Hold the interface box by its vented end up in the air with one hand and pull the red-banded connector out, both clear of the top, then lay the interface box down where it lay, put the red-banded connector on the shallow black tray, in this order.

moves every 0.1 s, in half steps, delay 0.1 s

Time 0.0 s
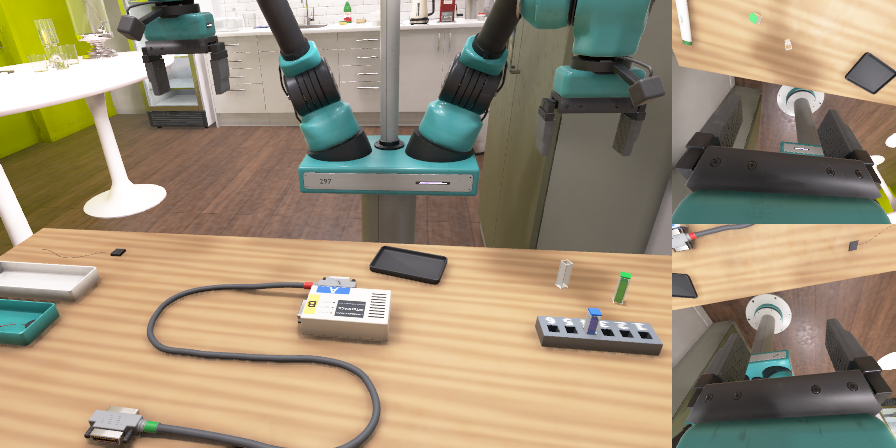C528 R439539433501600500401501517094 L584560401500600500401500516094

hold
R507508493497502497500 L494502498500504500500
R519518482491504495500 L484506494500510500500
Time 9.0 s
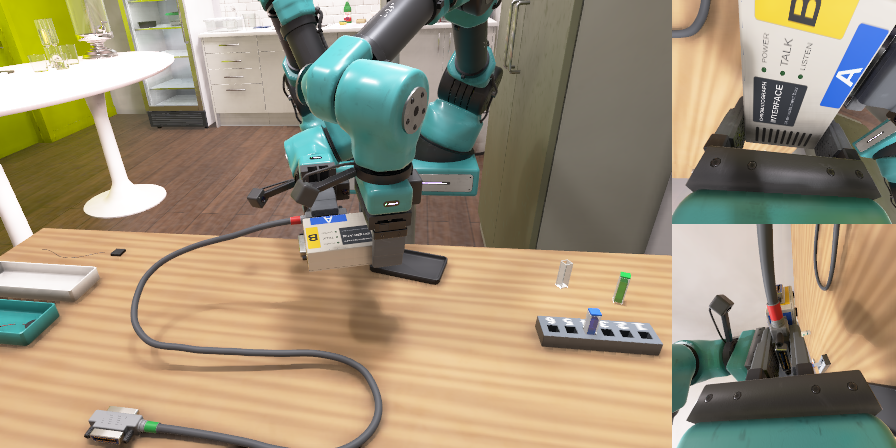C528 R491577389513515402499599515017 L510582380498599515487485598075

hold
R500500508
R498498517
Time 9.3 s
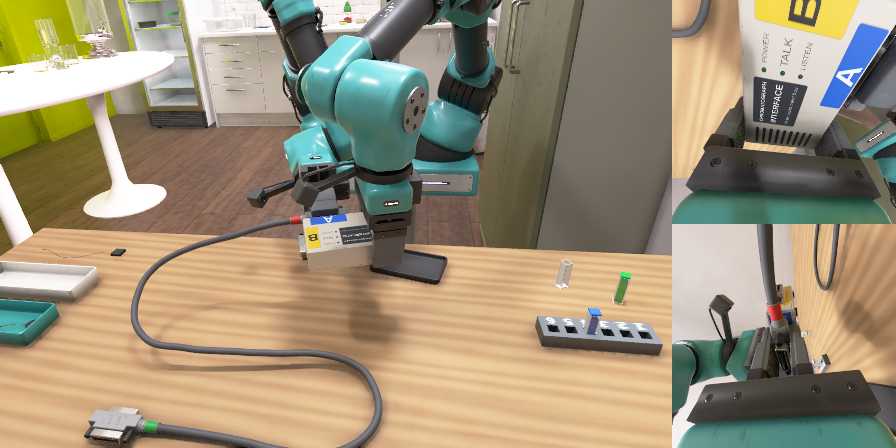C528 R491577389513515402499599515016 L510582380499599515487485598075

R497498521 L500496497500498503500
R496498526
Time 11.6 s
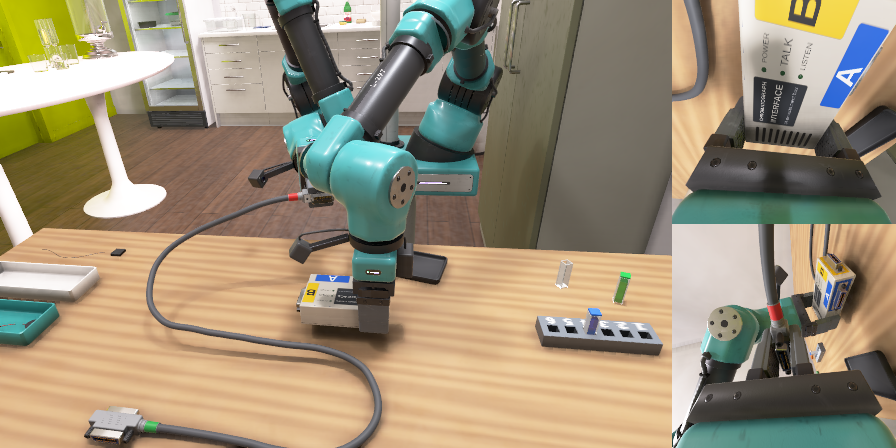C528 R489575404513516402499599516016 L508607373499600501517500599075

L500512500
hold
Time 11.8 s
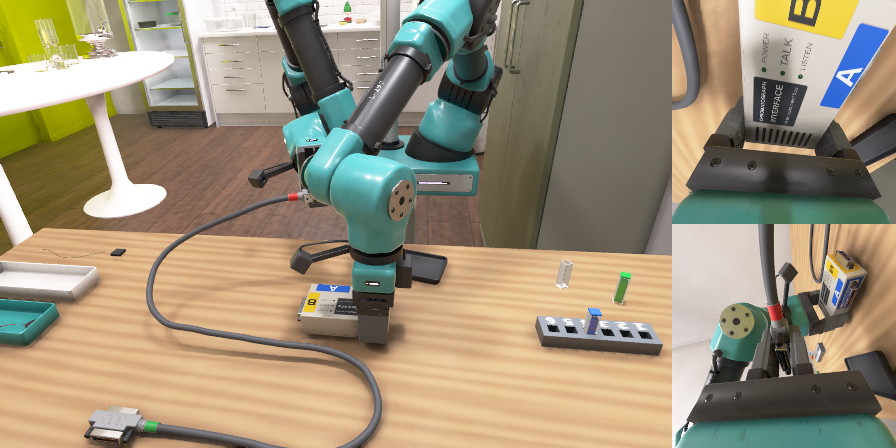C528 R489575404513516402499599516016 L507610373500600500518500598075

L500500500
hold
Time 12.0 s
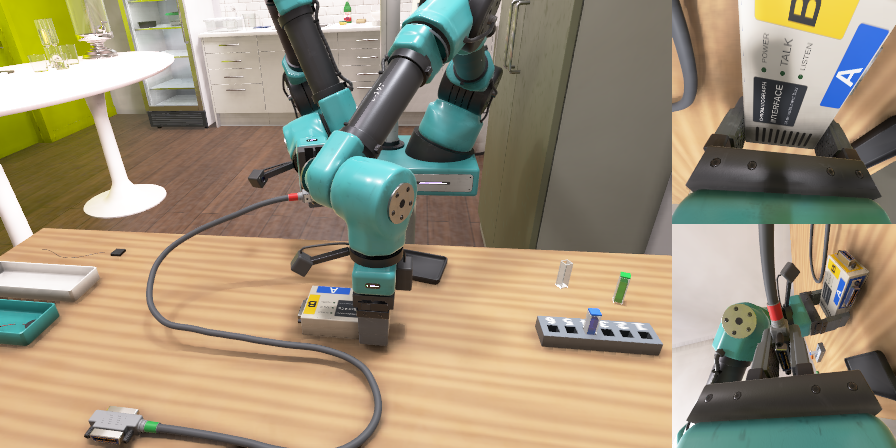C528 R489575404513516402499599516016 L508610373500600500517500598075

L500502500500500500519
hold
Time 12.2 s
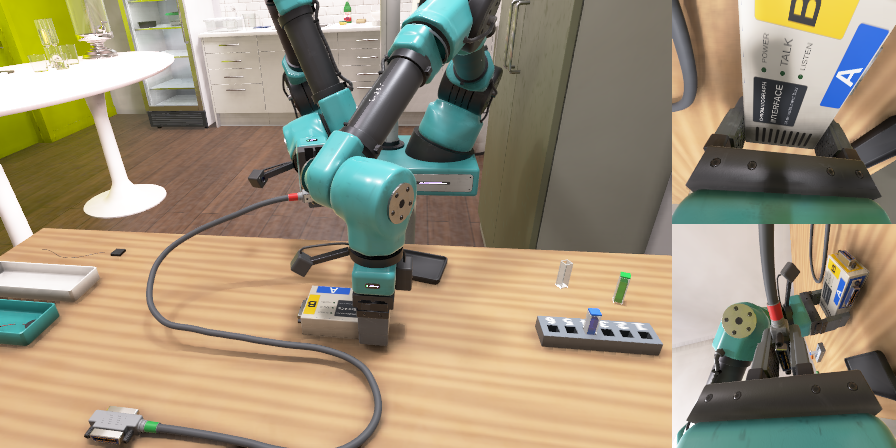C528 R489575404513516402499599516016 L508610373500600500518500598079

hold
hold
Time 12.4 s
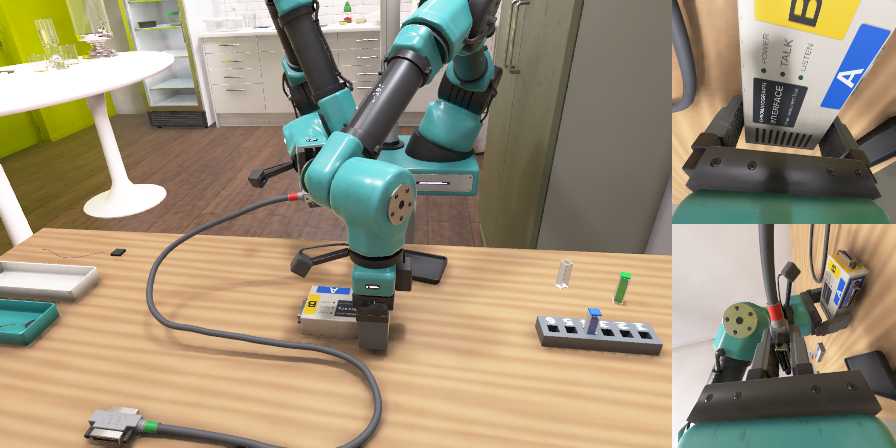C528 R489575404513516402499599516016 L508610373500600500518500598093

R500500500501502501500 L500496500
R510506501507504501500 L500480500
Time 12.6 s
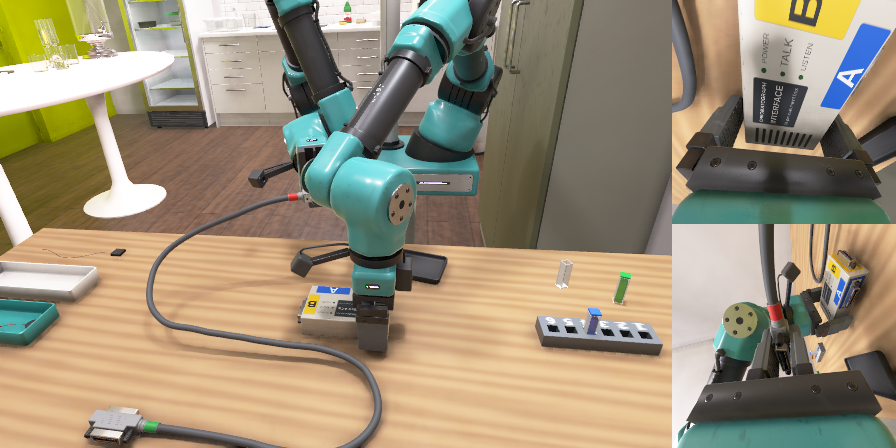C528 R489575404512516402499599516016 L508610373500600500517500598094

R520512502513506501500 L500456500
R533522502520508499500 L504430501
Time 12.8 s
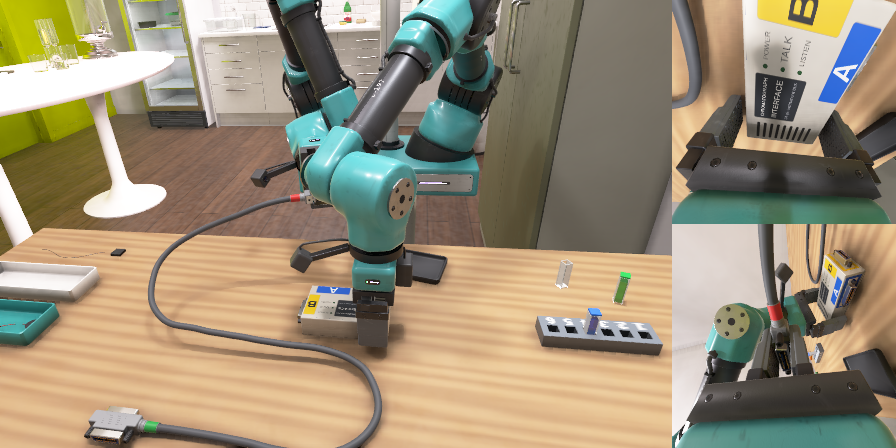C528 R490576404511519403499598519016 L508607373500600500517500598094

R543530503527512500500 L513412501
R551534506533514500500 L537406498
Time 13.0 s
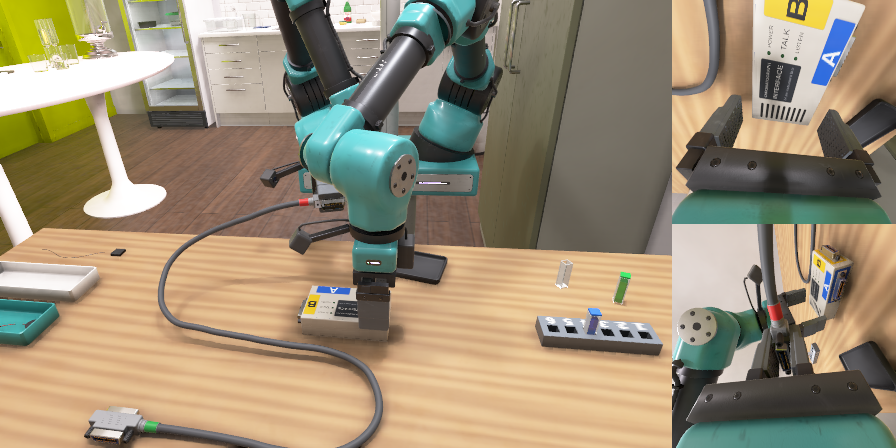C528 R494578404508527404500596527016 L508599373500600500517500598094

R553534507534514498500 L562416496
R554534505534514498500 L583432497
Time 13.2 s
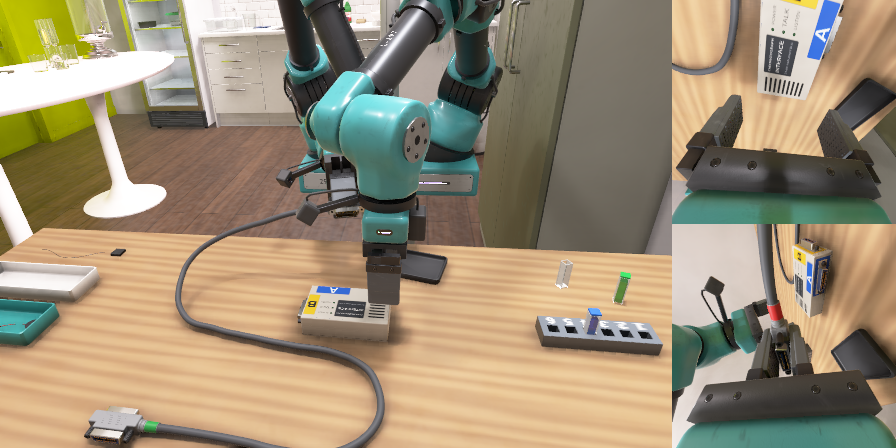C528 R501583405501542409503591542016 L516587372500600500517500598094

R551534506535514499500 L589450496
R553534507535514499500 L585462495
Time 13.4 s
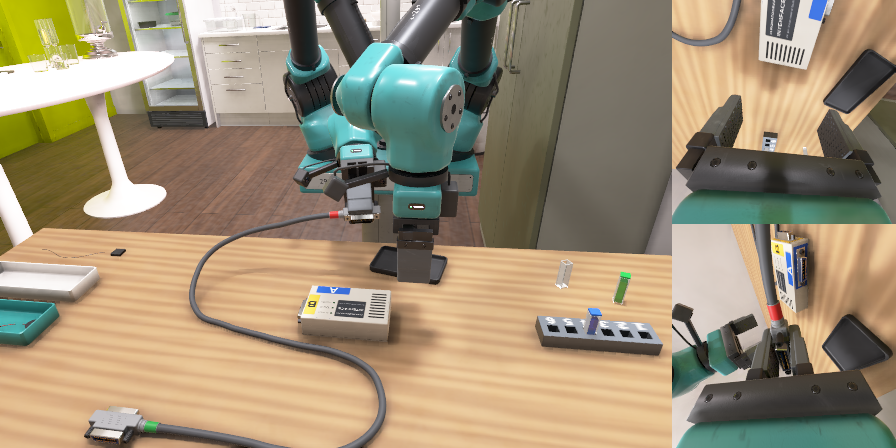C528 R505586406498550413506586550016 L523582372500600500517500598094

R553534507534514498500 L571470496
R551534508534514498500 L554478497
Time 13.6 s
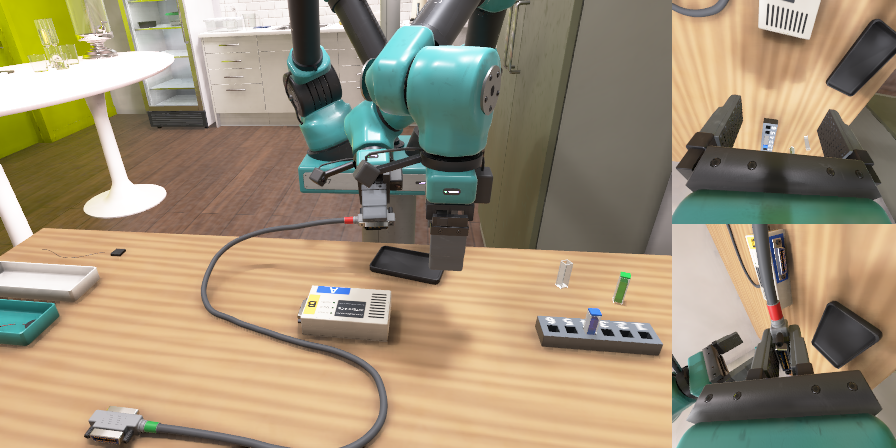C528 R511590407493561421509579560016 L531578372500600500518500598094

R550532507532514497500 L534484498
R546528506530512497500 L517492499
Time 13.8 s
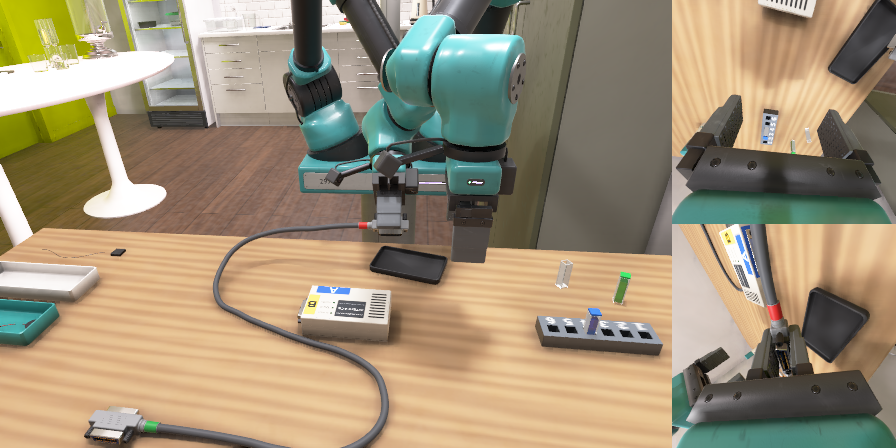C528 R517593408490570430513571569016 L537576371500600500518500598094

R536524505525510499500
R523516504517506499500
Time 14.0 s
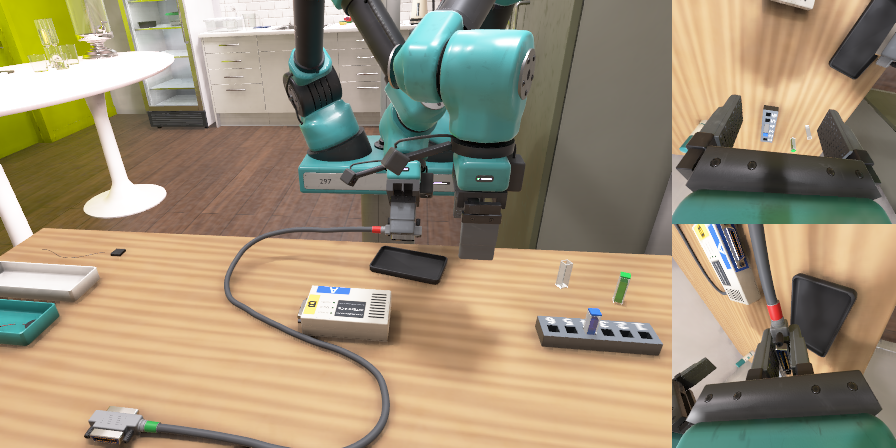C528 R522596408487577438517563575016 L538575371500600500518500598094

R516512503511504499500
hold
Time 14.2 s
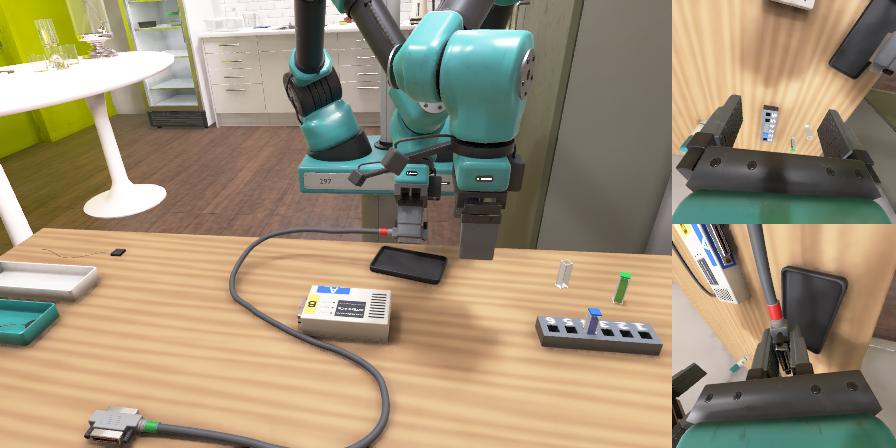C528 R524598409486581442518559578016 L538575371500600500518500598094

R501502501503502500500
R499500501501500499500
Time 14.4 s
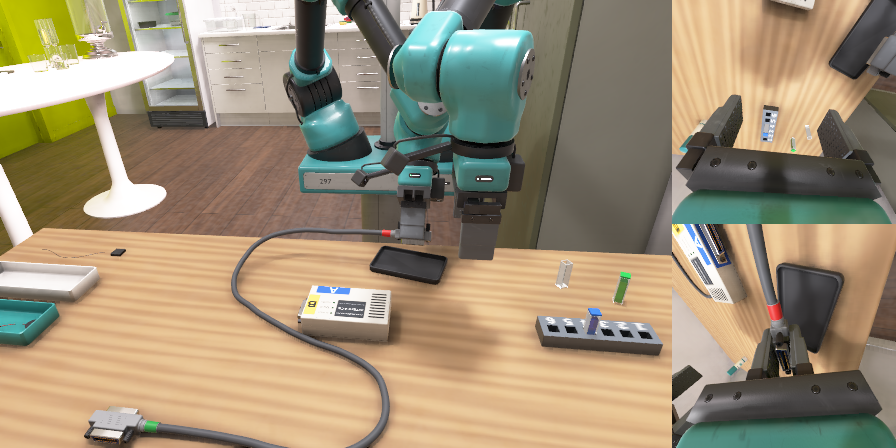C528 R525598409486582444519558579016 L538575371500600500517500598094

hold
hold
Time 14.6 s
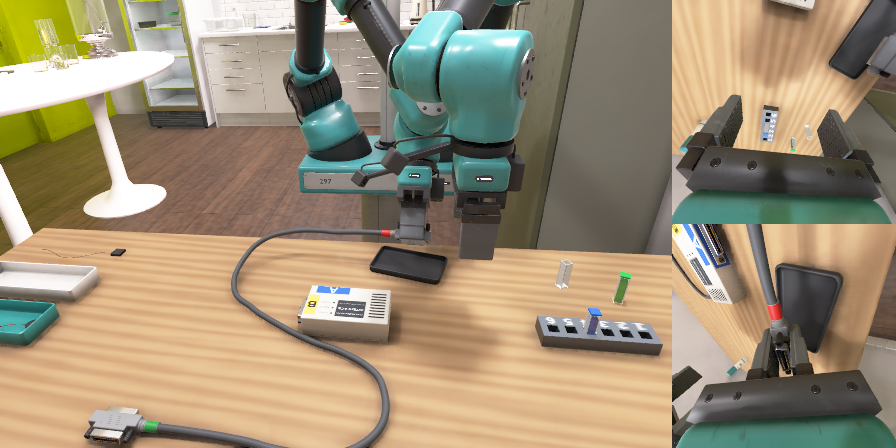C528 R525599409487582444519557580016 L538575371500600500517500598094

hold
R500514500500502500500
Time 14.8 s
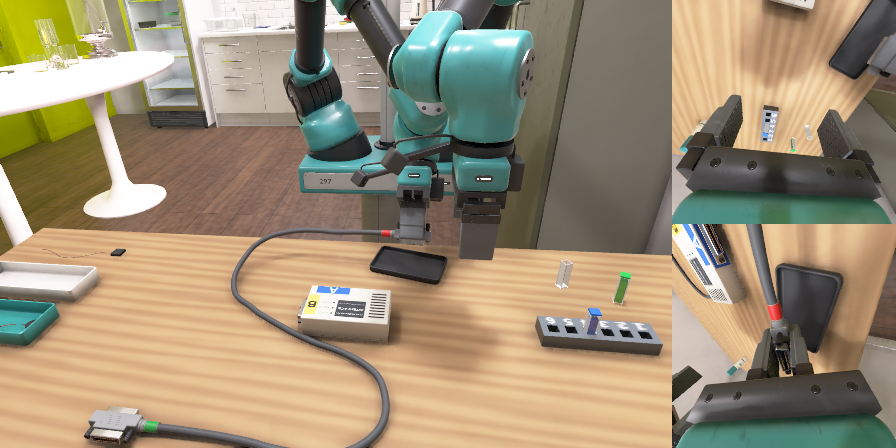C528 R525599409487582444519557580016 L538575371500600500518500598094

R501530501
R501538501
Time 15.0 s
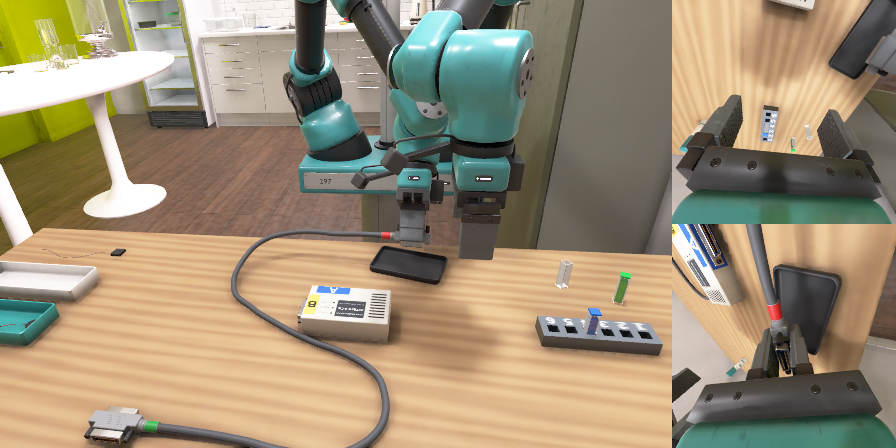C528 R525602409486582444520557579016 L538575371500600500517500598094

R501536501
R501528501
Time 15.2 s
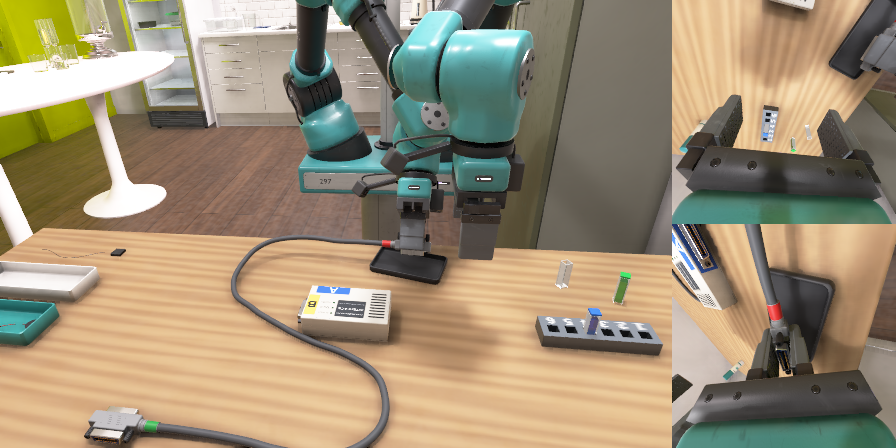C528 R525605409486582444520558579016 L538575371500600500517500598094

R501520501
R500510500
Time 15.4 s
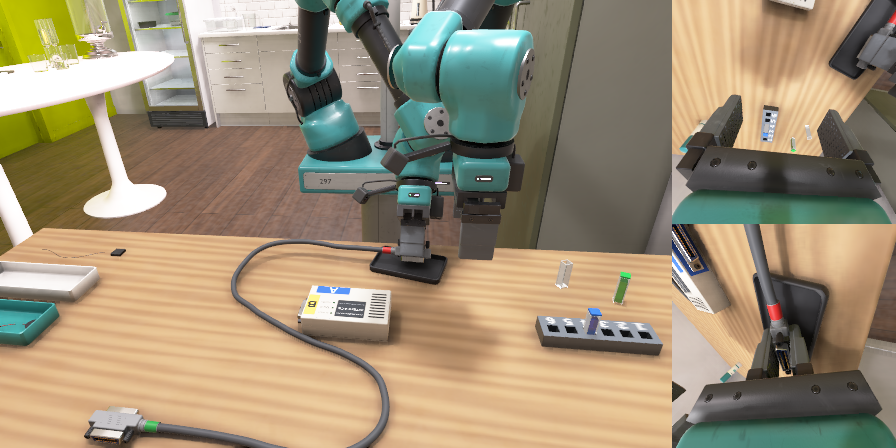C528 R525608409486582444520558579016 L538575371500600500517500598094

hold
hold
R499500499500500500510
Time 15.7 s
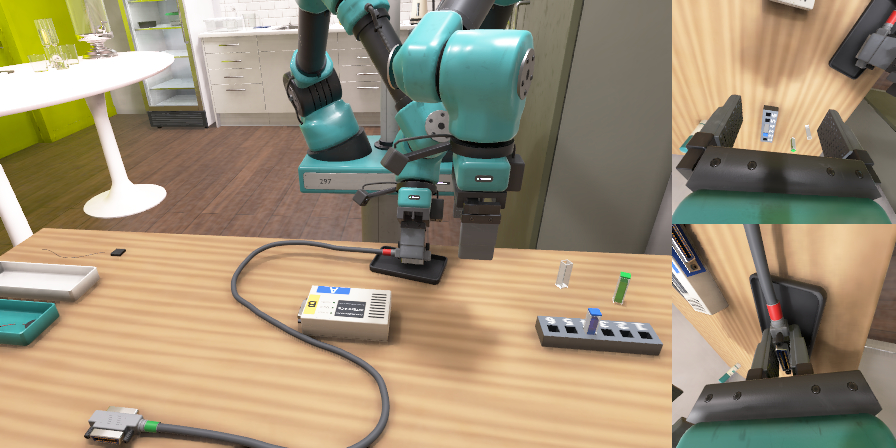C528 R525608409486582444520558579016 L538575371500600500517500598094

R498498496
R498500496
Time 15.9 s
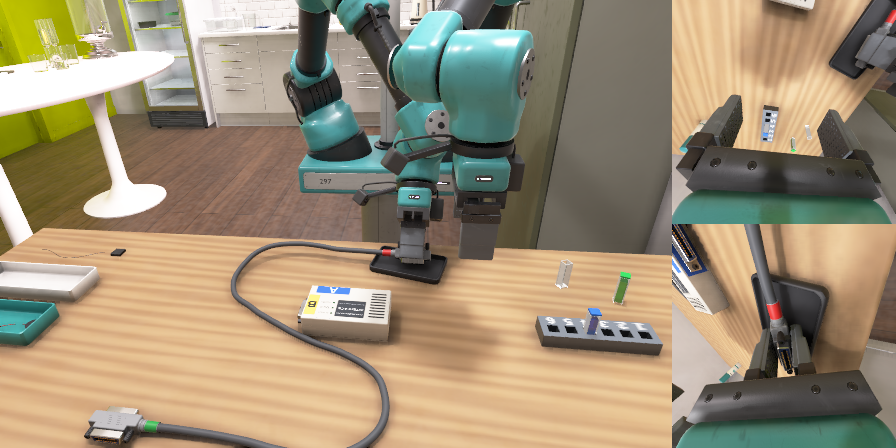C528 R525608409486582444520558579024 L538575371500600500517500598094

R498502496500500500505
R498498496
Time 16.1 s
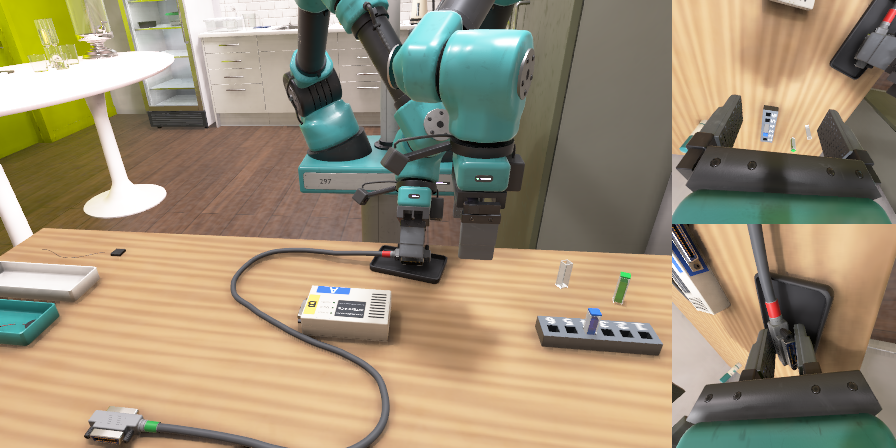C528 R525607408486582444520558579030 L538575371500600500517500598094

R500496500
R500490506
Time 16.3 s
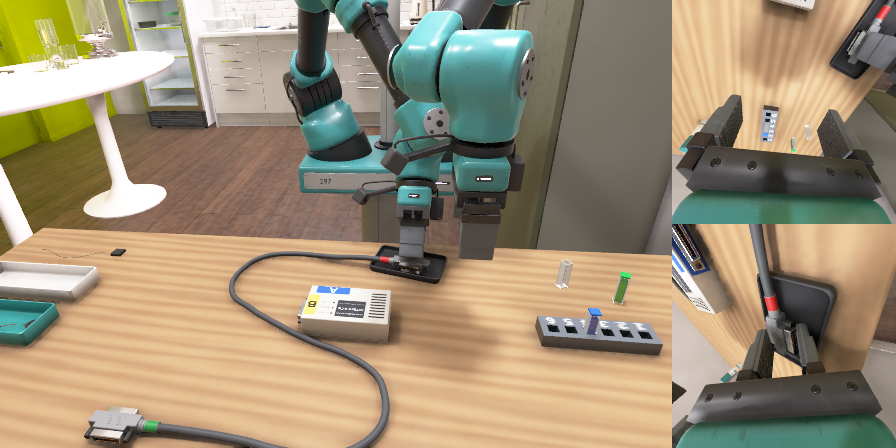C528 R525607408486582444520558579031 L538575371500600500517500598094

R503482511
R505472515
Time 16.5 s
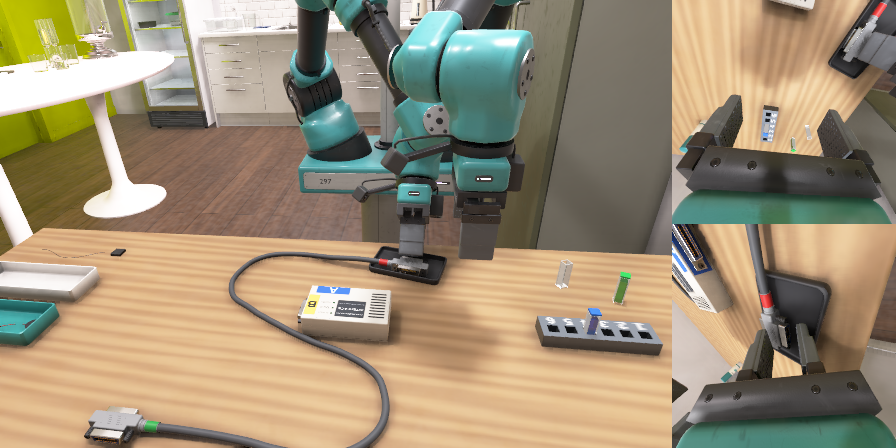C528 R525606409486582444520558579031 L538575371500600500517500598094

R505464521501500499513
R506446524
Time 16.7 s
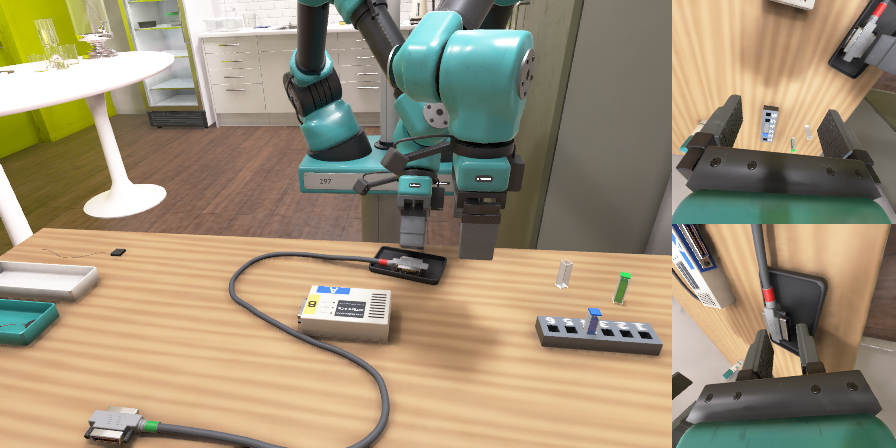C528 R526602411486582444520558579031 L538575371500600500517500598094

R505430521500500500526
R504430514
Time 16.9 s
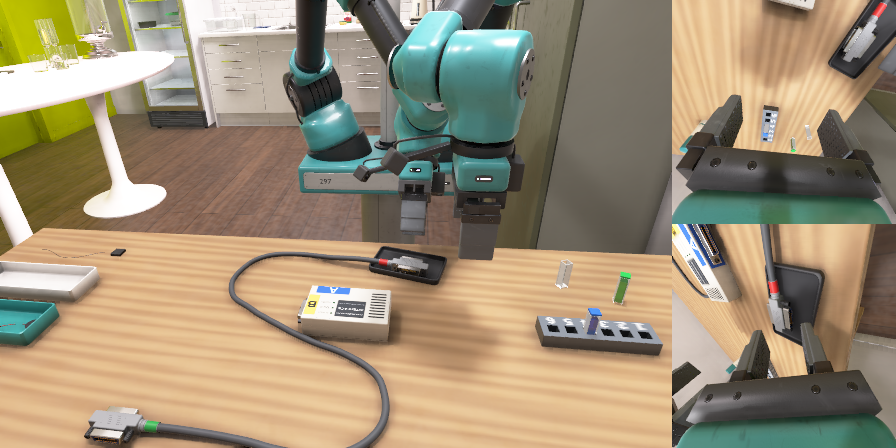C528 R527596413486582444520557579046 L538575371500600500517500598094

R502442507
R500454503
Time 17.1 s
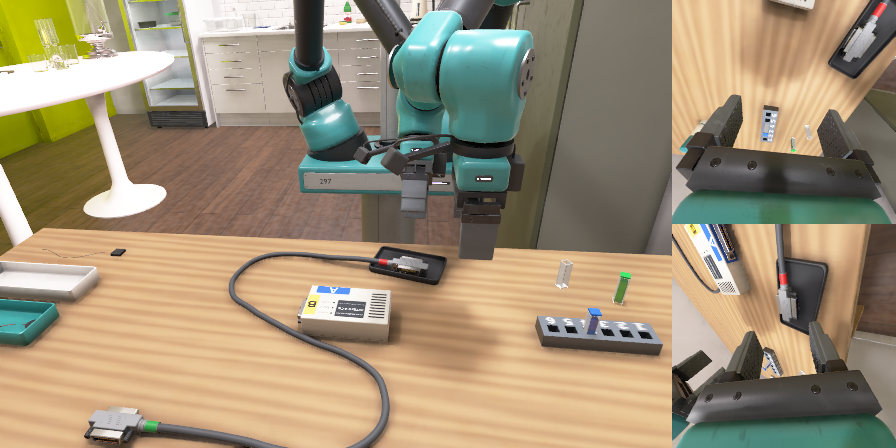C528 R527587415486582444520558579058 L538575371500600500517500598094

R500470503
R500486500
